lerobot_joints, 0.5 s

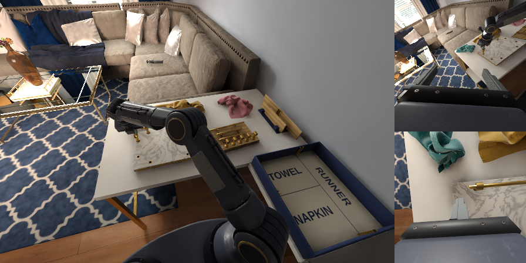R joints -28 71 10 45 -43 63 52, 652 99 87, 36 -3 -93, -8 -100 0, 0. L joints 38 -9 -17 95 53 77 57, 377 443 371, 81 -41 -42, -56 -73 -38, 110. Torso joints 415. Base. Head -19 47. Camera 47 -24 668, 64 -22 -74, -33 -94 0
{"right_j1.pos": -28.4, "right_j2.pos": 70.7, "right_j3.pos": 9.5, "right_j4.pos": 44.9, "right_j5.pos": -43.3, "right_j6.pos": 63.2, "right_j7.pos": 51.7, "right_grip.pos": 0, "left_j1.pos": 38.0, "left_j2.pos": -9.4, "left_j3.pos": -17.2, "left_j4.pos": 94.6, "left_j5.pos": 52.8, "left_j6.pos": 76.8, "left_j7.pos": 57.5, "left_grip.pos": 100, "t1.pos": 414.9, "forward.pos": 0.0, "left.pos": 0.0, "turn_left.pos": 0.0, "pan.pos": -19.2, "tilt.pos": 47.5}

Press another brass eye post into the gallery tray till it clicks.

{"right_j1.pos": -28.5, "right_j2.pos": 70.8, "right_j3.pos": 10.0, "right_j4.pos": 43.2, "right_j5.pos": -42.5, "right_j6.pos": 65.5, "right_j7.pos": 50.4, "right_grip.pos": 0, "left_j1.pos": 38.1, "left_j2.pos": -9.4, "left_j3.pos": -17.3, "left_j4.pos": 94.6, "left_j5.pos": 52.8, "left_j6.pos": 76.9, "left_j7.pos": 57.4, "left_grip.pos": 100, "t1.pos": 415.1, "forward.pos": 0.1, "left.pos": 0.0, "turn_left.pos": 0.0, "pan.pos": -19.2, "tilt.pos": 47.5}
